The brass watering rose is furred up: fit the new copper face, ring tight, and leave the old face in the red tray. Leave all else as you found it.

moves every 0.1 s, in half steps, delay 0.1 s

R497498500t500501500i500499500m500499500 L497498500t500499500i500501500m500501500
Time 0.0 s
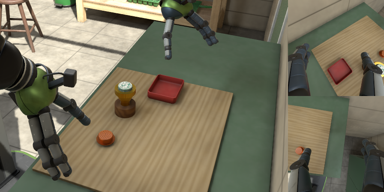C536 R472606362549586485487490401126t500425646i512574647m488574647e375570406 L536606457537576447414506449126t500575645i512426647m488426647e445566512

R501500516504502498500t500509500i500491500m500491500 L488498503493496500500t500491500i500509500m500509500
R509500539512504494500t500512500i500488500m500488500 L470496508484492498500t500488500i500512500m500512500
R518502574523508489500t500511500i500489500m500489500 L437498519476482500500t500489500i500511500m500511500
R527504610533512489500t500510499i500490499m500490499 L404500532471474499500t500489500i500511500m500511500
R530508637537516492500t500511500i500489500m500489500 L375510541472468502500t500489500i500511500m500511500
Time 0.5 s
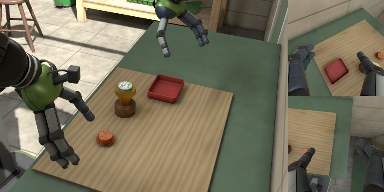C536 R475607371552585492483501402105t500438646i512560647m488560647e373571409 L529606459542570442419500442105t500562646i512439647m488439647e434570515

R531512652540518496500t500511500i500489500m500489500 L354518546479466505500t500489500i500511500m500511500
R531516657539518501500t500512500i500488500m500488500 L343530541488468506500t500489500i500511500m500511500
R529520659535518506500t500507500i500497500m500497500 L338540532495472507500t500489500i500510500m500510500
R527522659536516511500t500507500i500495500m500495500 L341552507497478500500t500494500i500505500m500505500
R523522661537516514500t500503500i500497500m500497500 L347564480493484493500t500498500
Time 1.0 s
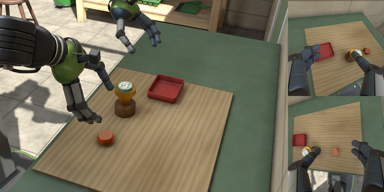C536 R482610404550586507470526408079t500452646i512548647m488548647e369572417 L498612467552566446433492426074t500546646i512454647m488454647e395573521

R519520653540516516500t500503500i500496500m500496500 L372572453486492485500t500495500i500504500m500504500
R515514644540514516500t500504500 L404578439481496479500t500485498i500512499m500512499
R511510619536512516500t500514498i500490499m500490499 L439572441481498479500t500496500i500503500m500503500
R509504590530510514500t500501500i500499500m500499500 L466558454484496481500t500503500i500499500m500499500
R507502556520506510500i500499500m500499500 L485538472
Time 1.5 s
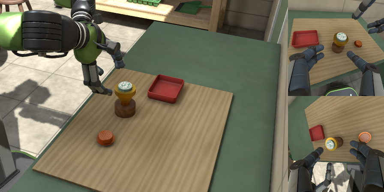C536 R485613432542587525457544421060t500463645i512540646m488540646e370572420 L479626456562553442436491423062t500539646i512460647m488460647e379569530

Ri500503500m500503500 L493518485495498494500
L496506495
hold
hold
hold
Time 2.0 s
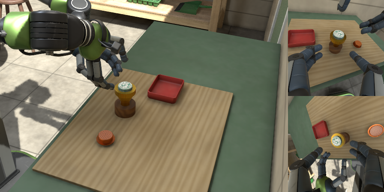C536 R486613436540587529455547424069t500457646i512543646m488543646e370572420 L478629454564550442437491423070t500544646i512457647m488457647e380569531

hold
R499500502
L500498500
L498496499
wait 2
R497498500
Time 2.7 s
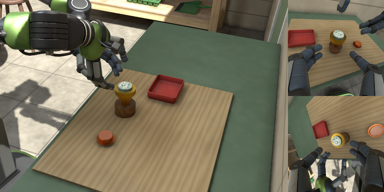C536 R486613436540587529455547424069t500457646i512543646m488543646e370572420 L478628454564550442437491423070t500544646i512457647m488457647e380569531

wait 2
R500502503498504506500 L507514490489500495500t500499500
R504504505495508511500 L517528480479498488500
R509508509491514516500 L530546468467496484500
R512510511490516520500 L539552462464496482500
R511512513488518523500 L545554458466494483500
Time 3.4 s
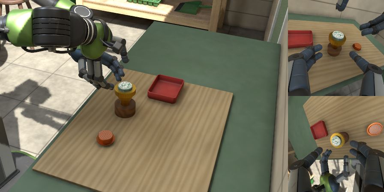C536 R487614436536590525448541425069t500456646i512543646m488543646e373572421 L481633450567539437437486424069t500543646i512457647m488457647e388571528

R512512511488518523500 L547548458472496485500t500496500i500504500m500504500
R512512511488518523500 L541534460481496489500t500495500i500505500m500505500
R511512513488516523500 L532520469t500495500
R511512513488516523500 L517510480t500495500i500505500m500505500
R509514511488516523500 Lt500495500i500505500m500501500
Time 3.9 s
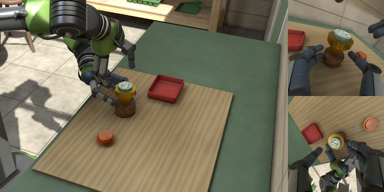C536 R489617438524596515435527429069t500456646i512543646m488543646e378571422 L490641443572522434437479425061t500539646i512461647m488461647e404574521

R510516510488518523500 L500500497t500495500i500505500
R511518513488518523500 L498498499503502500500t500495500i500505500
R512522511488518523500 Lt500495500i500505500m500501500
R512528511488516523500 L498498499500500500500t500495500i500505500m500501500
R508534506491512516500 Lt500494500i500505500m500501500
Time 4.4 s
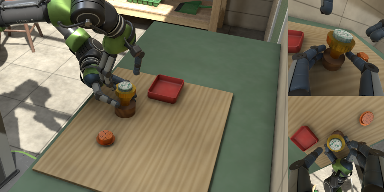C536 R492622441506600504422507437069t500456646i512543646m488543646e390567425 L491641442571523434437480425051t500532646i512468647m488460647e405574520

R502538504 L497498500500500500500t500494500i500505500m500501500
R499534502 Lt500494500i500505500m500501500
R496528499t500504500i500496500m500496500 L497498500500500500500t500494500i500506500
R496516499500502500500t500511500i500488500m500488500 Lt500494500i500505500
Rt500506499i500495500m500495500 Lt500494500i500505500
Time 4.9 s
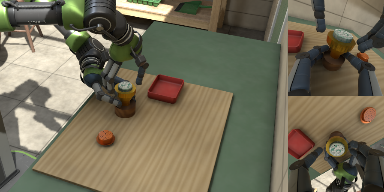C536 R493629441500600500420501440066t500458646i512541646m488541646e392566425 L491641442571523434437479425038t500523646i512475647m488460647e405574521

Rt500502500 L498500499t500499500i500506500m500501500
R500498500500498500500t500502500i500499500m500499500
Rt500512498i500491499m500491499 Lt500494498i500504499m500504500
Rt500521495i500484497m500484497 Lt500483494i500509497m500512499
Rt500525492i500479495m500480495 Lt500475489i500516493m500519497
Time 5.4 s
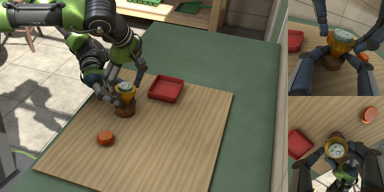C536 R493630441500600500420500440051t500466645i512535646m488534646e393565425 L491641442572522434437479425034t500521646i512479647m488460647e405574520

Rt500523493i500481496m500482496 Lt500475488i500518492m500520496
Ri500481496m500482496 Lt500476489i500519493m500521496
Rt500521494
R497498498498476499500t500520495i500483497m500484497
R497498498498436499500t500519495
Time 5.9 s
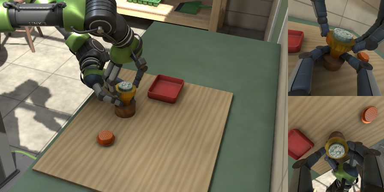C536 R493630441500600500421500439049t500467645i512534646m488533646e393565425 L491642442572523434437480425030t500518645i512480646m488462647e405574520

R497498498500396500500i500484497m500485497
R498500496500372500500
R497500498503386500500i500485497
R497498498503426500500
hold
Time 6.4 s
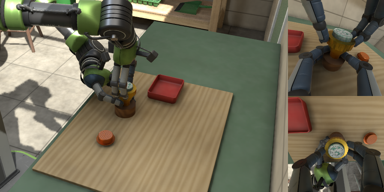C536 R492630441500600500481500402049t500467645i512533646m488533646e404559423 L491642442572523434437480425030t500518645i512480646m488462646e405574520

hold
hold
hold
R494500498t500510498i500492499m500493499
R486500495t500501500i500499500m500499500
R461500492500502500500t500499500i500502500m500502500
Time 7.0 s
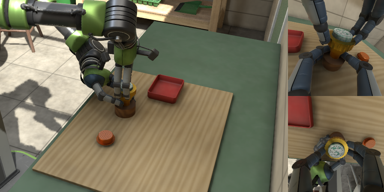C536 R492630441500600500485500401051t500465645i512533646m488533646e404559423 L491642442572523434437480425030t500518645i512480646m488462646e405574520

R437502485500506500500t500498500i500503500m500503500
R432502461t500498500i500504500m500505500
R448500436500508500500t500497500i500505500m500506500
R478498421t500496500
R504498419t500497500
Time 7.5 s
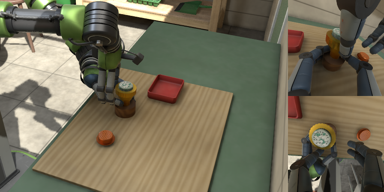C536 R482630433500600500481500402062t500459645i512538646m488538646e393565421 L491641442572523434437480425029t500518645i512480647m488462646e406574520

R533498430
R556496446
R573496476t500498501 Lt500479491i500520492m500521496
R576498507
R561498539t500496501
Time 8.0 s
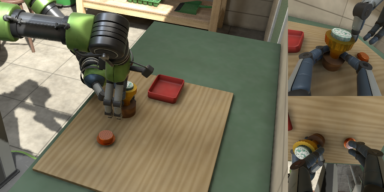C536 R492630423500600500481500402060t500462645i512539646m488539646e405559416 L491641442572523434437479425029t500517644i512480647m488462646e405574520

R540498561498502499500t500494500
R512498573
R487498577t500492500
R461498565t500493500
R441498549
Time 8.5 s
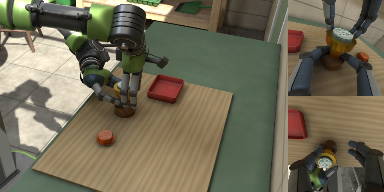C536 R497630435500600500479500402068t500454646i512539646m488539646e408557421 L491642442571522434437480425029t500517645i512481646m488462646e405574521

R431498522t500501500
R429498496502498501500t500505500
R438498470t500507500
R453498449t500509500
R477498432t500511500
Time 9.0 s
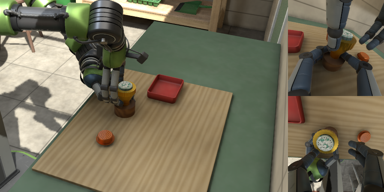C536 R484629435500600500481500402072t500450645i512539646m488539646e395564421 L491642442572523434437480425029t500518645i512481646m488462646e405574520

R503498426t500512500
R533498433t500512500
R558498450
R570498481
R571496511t500499500
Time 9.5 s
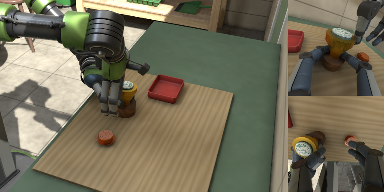C536 R490629423500600501481501402057t500465645i512539646m488539646e402560417 L491642442572523434437479425029t500517645i512480647m488462646e405574520

R554496541t500496500
R536496560t500494500
R509496570t500493500
R483498572t500491501
R457498560t500491500
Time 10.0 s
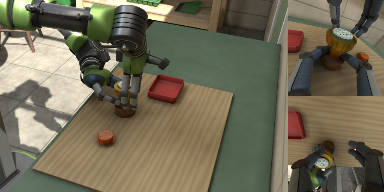C536 R498629433500600500480500402061t500461645i512539646m488539646e409555420 L491642442571523434437480425029t500517645i512481646m488461646e405574521

R437498544t500494500
R427498517t500499500
R427498489500500500500t500503500
R435498464500506500500t500506500
R449498444500514500500t500508500
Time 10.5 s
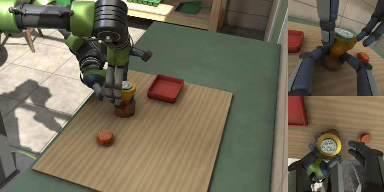C536 R486629437500600500479500402072t500450645i512539646m488539646e396564422 L491642442572523434437480425029t500518645i512481646m488462646e405574521

R470498432500522500500t500511500
R495498428500528500500t500512500
R527498438500532500500t500512500
R552498458498536499500
R559498493499534502500
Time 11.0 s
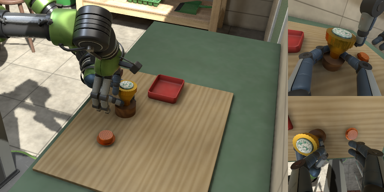C536 R486629424500600501462500407057t500465645i512539646m488539646e394565418 L491641442572523434437479425029t500517645i512480647m488462646e406574520

R555496522498534499500t500498500
R541496549498532499500t500496501
R523496568498532499500t500494501
R499496580500532500500t500492501
R481498585500530500500t500502500i500496500m500496500
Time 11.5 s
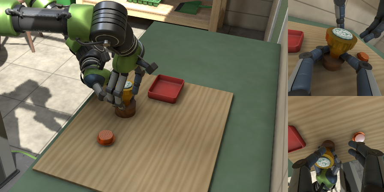C536 R495628432500600500441499419061t500461646i512539646m488539646e398563422 L491642442571523434437480425029t500517645i512480646m488461646e405574521

R476498564500520500500t500505500i500495501m500495501
R485498538t500500499i500495500
Ri500495500m500495500
R498500503501496498500t500501500i500499500m500499500
R497500500501482498500t500508499i500496499m500497499
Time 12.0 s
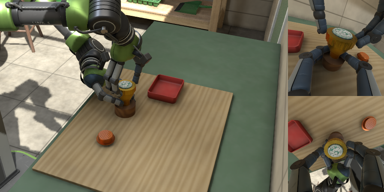C536 R493628441499600500434499425057t500460645i512534647m488534647e395564425 L491642442572523434437480425029t500517645i512480647m488461646e405574520

R497498500501468498500t500516498i500492499m500492499
R497494500500456500500t500501500i500499500m500499500
R498492499500452500500t500507499i500494499m500492499
R497490498500452500500t500514497i500489498m500486497
R496488499500454500500t500520495i500486496m500483496 Lt500480492i500520492
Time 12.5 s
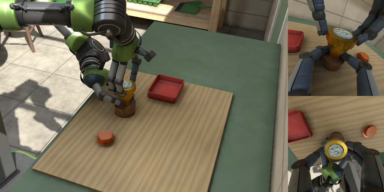C536 R493627441500600500458500409051t500464645i512531646m488532646e399562424 L491642442572523434437480425029t500517645i512480646m488462646e405574521

R497488500500468500500i500487497
R497492500502482501500t500520495i500485497m500483496
hold
Rt500519496
hold
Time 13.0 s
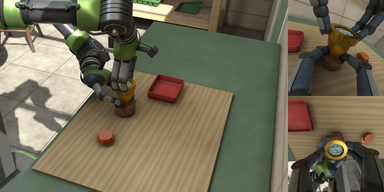C536 R493626441500600500472500404049t500465645i512530646m488532646e402561423 L491642442572523434437480425029t500517645i512480646m488462646e405574520

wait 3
R496498499t500518497i500486497m500484497
hold
Ri500487497
R496496499t500517496
hold
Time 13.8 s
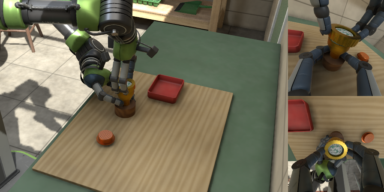C536 R492626441500600500471500404049t500465645i512530646m488532647e401561423 L491642442572523434437480425029t500517645i512480646m488462646e405574520

hold
hold
R497478500498494499500 Lt500490496i500511496m500511498
R495456494500490497500t500516497m500485497 Lt500501500i500501500m500501500
R490438463504488488500 Lt500502500i500499500m500499500
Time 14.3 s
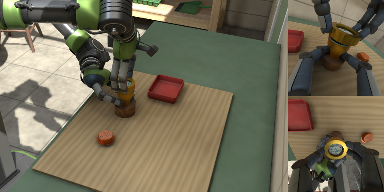C536 R492623441500600500474500403049t500465645i512530646m488532647e401561423 L491642442572523434437479425030t500518645i512480647m488461646e405574521

R481436427507490476500i500488498 Lt500502500i500497500m500497500
R473450393511494464500 Lt500503500i500496500m500496500
R469468375513498458500 L494496501t500512500i500488500m500492500
R468484366514502456500t500515497i500488497 L482490512t500525499i500481499m500485500
R467492364514504456500 L469482527504502501500t500521500i500484500m500489500
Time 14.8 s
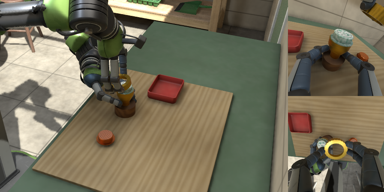C536 R489614424520598506479511403049t500465645i512531647m488532647e390566418 L491641442571522434437479425045t500526645i512472647m488455646e405574520

R467494364514504456500 L462466532515506503500t500512500m500495500
R467494364515506454500 L464454530527510504500t500497500i500502500m500506500
R469496365515506454500 L476446520538512505500t500495500m500512500
R471496369514506456500 L487446511544514504500t500495500m500512500
R475498387509504463500 L499446502545514505500t500497500m500512500
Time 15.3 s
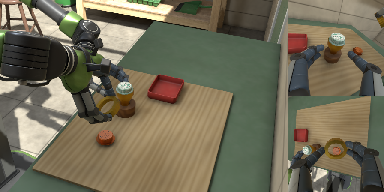C536 R483613393553583516483530406049t500465645i512530646m488532647e375570411 L484633447566537435432491427060t500538645i512464647m488456647e390572527

R479498409506504470500 L505450496545514505500t500496500i500503500m500501500
R488498445504502481500 L509450494544514507500t500488498i500509499m500505500
R494498474 L509452494543514506500t500499500i500501500m500501500
L513452489543514506500t500503500i500498500m500505500
R497498500 L518454486541514505500t500506501
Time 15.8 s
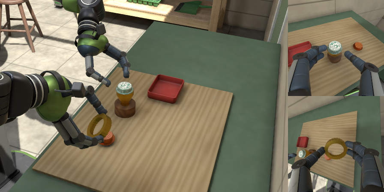C536 R480613381565574519486535407049t500465645i512530646m488532647e374570407 L485624446558557442426509434049t500531645i512469646m488462647e390572528

L525462479534510504500
L531472473525506503500i500499500
L523484477515504503500
hold
hold
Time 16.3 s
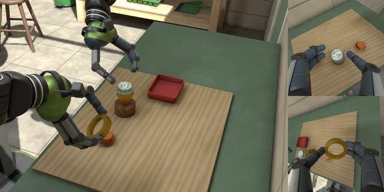C536 R480613381565574518486535407049t500465645i512530646m488532647e374570407 L491618441553569452421520442054t500536645i512465647m488465647e401573524

hold
hold
hold
hold
R502500501 L499500502
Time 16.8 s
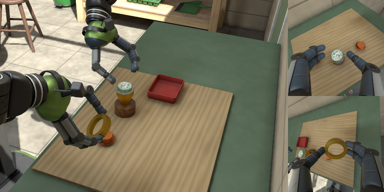C536 R480612381565574518486535407049t500465645i512530646m488532647e374570407 L490618441553570452421520442054t500536645i512465647m488465647e401573524

hold
R500498503 L498500503
hold
hold
L498510499
L501522496
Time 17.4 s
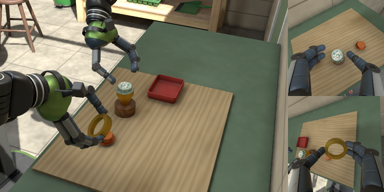C536 R481612381565574518486535407049t500465645i512530646m488532647e374570407 L490619442553570452421520442054t500536645i512465647m488465647e401573524

L502534494
L502538494t500496500i500504500m500504500
L501538496t500488500i500512500m500512500
L500532500t500488500m500512500
L499518502501500498500t500489500i500512500m500512500
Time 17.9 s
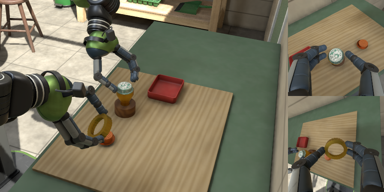C536 R481613381565574518486535407049t500465645i512530646m488532647e374570407 L491626440553570452421520442037t500527646i512473647m488473647e402574523

L499508502501502498500t500498499i500502499m500502499
Lt500496498i500502499m500505498
L499502502500500500500t500492497i500503498m500508497
hold
Lt500491498i500505499m500510498
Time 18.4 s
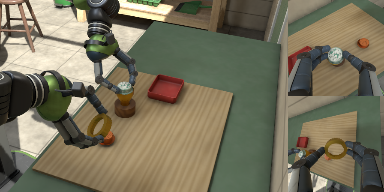C536 R481613381565574518486535407049t500465645i512530646m488532647e374570407 L491627440553569452421520442030t500524644i512480645m488473646e402574523

Lm500511498
Li500503500
Lt500492498i500502500m500513497
hold
L499492502
L499476502
L513464512
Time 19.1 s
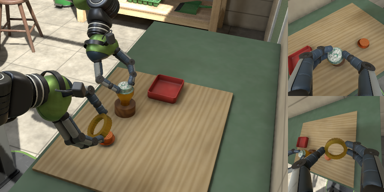C536 R481613381565574518486535407049t500465645i512530646m488532647e374570407 L491626440553569452421520442027t500523644i512484645m488473647e402574523

L540462531
L566474552498498499500
L587492564
L594508572498498499500
L597518574
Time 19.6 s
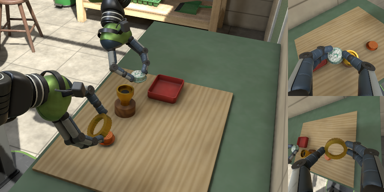C536 R481612381565574518486535407049t500465645i512530646m488532647e374570407 L502622448554569451421520441027t500523644i512484645m488473647e405574520

L595528573498498499500
L589538568
L574546558
L555550544
L534542529
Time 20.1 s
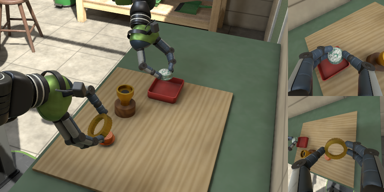C536 R481613381565574518486535407049t500465645i512530646m488532647e374570407 L522630463554568451422519441027t500523644i512484645m488473647e422573517

L516526516
hold
hold
hold
L498514499
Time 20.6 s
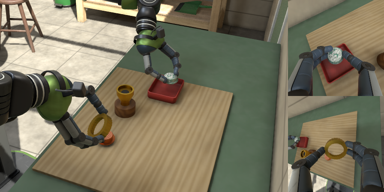C536 R481613381565574518486535407049t500465645i512530646m488532647e374570407 L524634465555568451422520440027t500523644i512484645m488473647e424572516

L500530497501500498500
L500544497
L500546497
L498540499
L497530500t500494499i500501500m500510498
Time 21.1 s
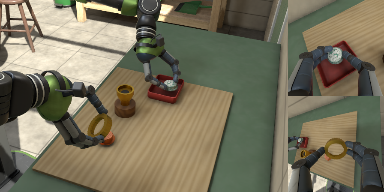C536 R481613381564574518486535407049t500465645i512530646m488532647e374570407 L525642464555568451422521441027t500523644i512484645m488473647e427572516

L497516500t500498500i500501500m500504500
L497506500501500498500t500501500i500499500m500499500
Lt500502500i500497500m500498500
Lt500503499i500495500m500497499
Lt500504500i500495501m500496500
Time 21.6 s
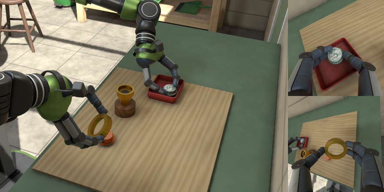C536 R481613381565574518486535407049t500465645i512530646m488532647e374570407 L524644464555568452422521441031t500525645i512482645m488471647e427572516

Lt500507500i500490501m500495499
Li500490502m500498500
Lt500504501i500491501m500501500
L497484500
L495460497
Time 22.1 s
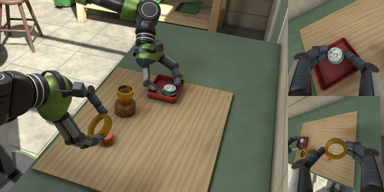C536 R481613381564574518486535407049t500465645i512530646m488532647e374570407 L524644464555568452422521441045t500532645i512471646m488468647e427572516

L488428489500502500500t500504500i500495500m500497500
L479400478i500495500m500496500
L463388462502502501500
L447396440502504501500
L432420420502506501500
